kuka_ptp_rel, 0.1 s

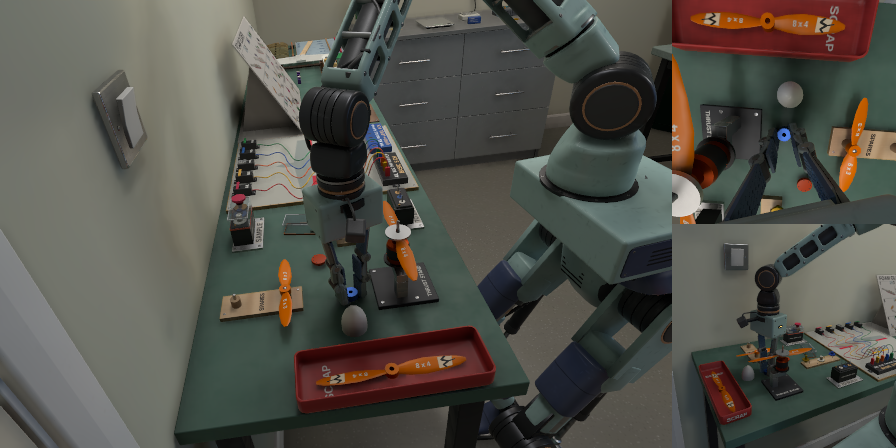R joints 40 43 60 114 -48 53 -57, 464 46 22, -1 0 -100, 98 22 -1, 20. Torso joints 333. Camera 567 540 494, -15 -81 -57, -97 23 -8

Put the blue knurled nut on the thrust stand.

PTP_REL {A1 0.41, A2 -0.51, A3 0.57, A4 -0.07, A5 0.62, A6 0.45, A7 -0.40}
GRIP(0.0)
